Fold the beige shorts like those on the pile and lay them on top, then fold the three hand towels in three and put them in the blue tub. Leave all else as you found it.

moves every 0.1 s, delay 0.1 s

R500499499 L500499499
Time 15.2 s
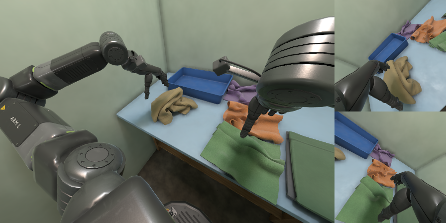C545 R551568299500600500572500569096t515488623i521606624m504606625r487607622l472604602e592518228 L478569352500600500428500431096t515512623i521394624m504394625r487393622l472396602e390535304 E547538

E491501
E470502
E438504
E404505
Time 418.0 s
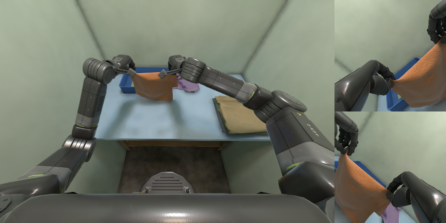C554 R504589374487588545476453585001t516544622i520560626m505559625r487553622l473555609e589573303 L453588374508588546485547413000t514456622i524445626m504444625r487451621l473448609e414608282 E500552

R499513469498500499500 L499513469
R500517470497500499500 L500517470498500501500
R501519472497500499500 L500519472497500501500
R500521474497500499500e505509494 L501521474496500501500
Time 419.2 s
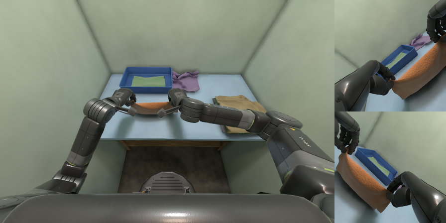C554 R504614344490593535474464590001t516544622i520560626m505559625r487553622l473555609e594587294 L453613344506593536485537408000t514456622i524445626m504444625r487451621l473448609e408622254 E500552

R500525479498500500500 L501526479
R500526480498500499500 L501527480498500500500
R500526480498500499500 L501526480498500500500
R500527481498499499500 L500527481498500500500
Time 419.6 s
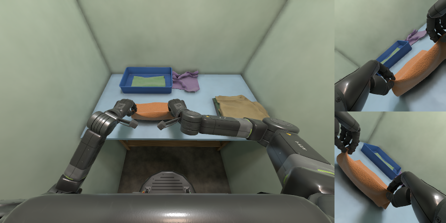C554 R504624336491594532474466591001t516544622i520560626m505559625r487553622l473555609e595592291 L453624336506594534484534407000t514456622i524445626m504444625r487451621l473448609e407624242 E500552

R500527482498500500500 L500527482498500500500
R500526484498500500500e501511491 L500526484
R500522486 L501522486499500501500
R500517490 L501517490
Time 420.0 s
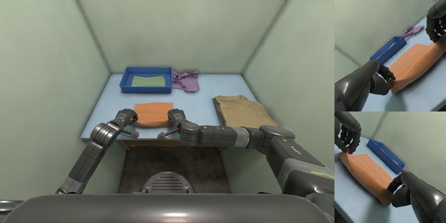C554 R504635329491595530474469591001t516544622i519560625m505559625r487553622l473555609e595598287 L453634329506595532484532407000t514456622i524445626m504444625r487451621l473448609e406624231 E500552

R500512493 L501512493499500500500
R500507496 L500506496
hold
hold
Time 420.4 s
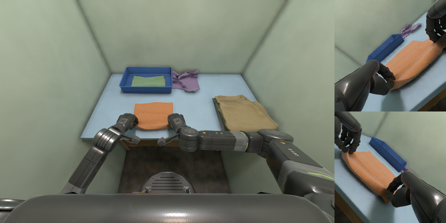C554 R504639326491595530474469591001t516544622i519560625m505559625r487553622l473555609e595601284 L453638326506595531484531406000t514456622i524445626m504444625r487451621l473448609e407624225 E500552

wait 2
R501499501 L500500501
R501500502 L500500502
L500500502
R501500501
hold
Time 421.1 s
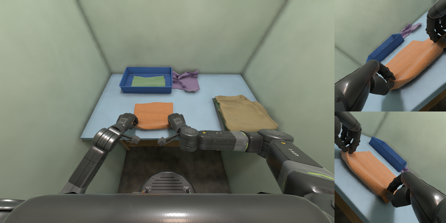C554 R504639326491595530474469591001t516544622i519560625m505559625r487553622l473555609e595600284 L453638327506595531484531406000t514456622i524445626m504444625r487451621l473448609e407624226 E500552

L500500500
hold
Rt502519491i501484494m500493497 Lt505476487i496517492
Rt502514494i501487496m500494498 Lt503487495i497510496m500505498r500497500l499497500
Rt501512495i500488496m500495498l500501500 L500499499t502505501i498499499m500498500r500490500l500495500
Rt500503499i499493498m500498499r500504500l499504500 Lt502511502i500495499m500495500r500489500l500492500
